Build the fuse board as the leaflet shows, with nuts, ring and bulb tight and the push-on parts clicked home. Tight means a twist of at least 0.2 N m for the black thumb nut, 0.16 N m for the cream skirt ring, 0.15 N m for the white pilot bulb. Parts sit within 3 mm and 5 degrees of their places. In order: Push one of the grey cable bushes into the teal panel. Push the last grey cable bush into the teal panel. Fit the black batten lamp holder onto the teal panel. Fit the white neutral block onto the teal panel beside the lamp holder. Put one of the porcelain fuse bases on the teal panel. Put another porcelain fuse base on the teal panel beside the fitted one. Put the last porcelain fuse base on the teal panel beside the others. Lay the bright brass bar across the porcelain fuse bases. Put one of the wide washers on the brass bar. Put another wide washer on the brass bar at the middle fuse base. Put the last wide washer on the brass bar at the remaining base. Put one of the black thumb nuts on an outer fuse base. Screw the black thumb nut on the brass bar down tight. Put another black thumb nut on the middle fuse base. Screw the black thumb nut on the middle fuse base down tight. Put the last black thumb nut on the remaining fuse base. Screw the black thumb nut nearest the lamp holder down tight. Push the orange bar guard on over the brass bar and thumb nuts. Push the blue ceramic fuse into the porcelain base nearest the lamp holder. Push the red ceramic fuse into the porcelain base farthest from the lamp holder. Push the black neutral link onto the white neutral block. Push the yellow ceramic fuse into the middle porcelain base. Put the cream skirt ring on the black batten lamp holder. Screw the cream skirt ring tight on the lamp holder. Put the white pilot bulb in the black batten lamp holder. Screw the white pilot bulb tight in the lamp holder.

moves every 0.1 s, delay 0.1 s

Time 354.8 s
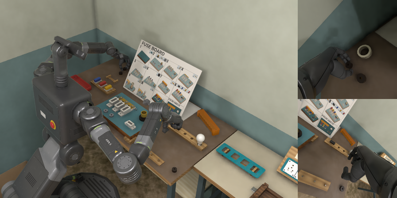C538 R531777542500600500575500567016t518525607i517568608m506543574r490540566l479539560e482745455 L462815742500600500426500433027t515474625i524431625m506433626r490460566l478461559e377747689

L499499500500499500500t500496500i500504500m500506500
Lt499500500i500505500m500501499
Li500505500
Li500505500
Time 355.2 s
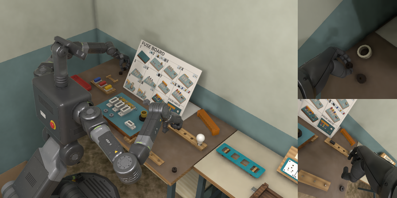C538 R531777542500600500575500567016t518525607i517568608m506543574r490540566l479539560e482745455 L462815742500600500426500433021t515472625i524436625m506437626r490460566l478461559e377747689

Lt501492498i500501499m500504499
Lt502487497i499502499m500507499r500500497l501500498
Lm500506499
Lt501488497i499504499m500506498r500500497l501500497
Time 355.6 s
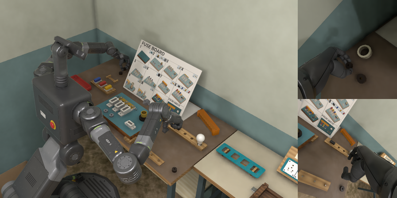C538 R531777542500600500575500567016t518525607i517568608m506543574r490540566l479539560e482745455 L462815742500600500426500433019t515471624i524437625m506437626r490460565l479461559e377747689

Li499505498r500500497
L499498499r500500497l500500498
L498489499m499507497r500500497l500500498
L497477498t500488497r500500497l500499498e494486501
